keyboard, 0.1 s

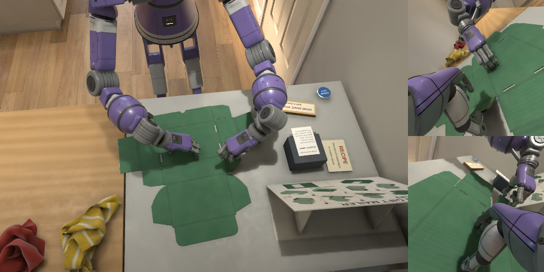R -86 1014 458, 1 100 -1, 100 -1 9, 75, tips 16 -1 124, 21 91 125, 5 88 124, -12 93 122. L 99 975 417, -6 98 -17, 94 11 32, 29, tips 16 -17 107, 16 -78 108, 6 -44 75, -10 -40 66. Base. Camera 1030, -1 89 46, 100 1 0

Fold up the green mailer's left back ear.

R> x2 L> a1 r6 s1 x2
